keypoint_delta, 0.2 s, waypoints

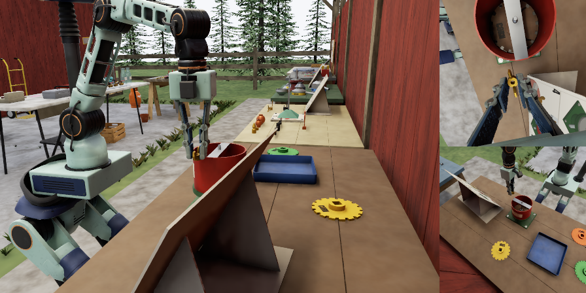R -61 227 785, 1 100 0, 98 -1 -21, 19. Base. Camera 417, -1 27 96, 100 2 0

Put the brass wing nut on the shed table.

R477531460518500493482500500 B500500500
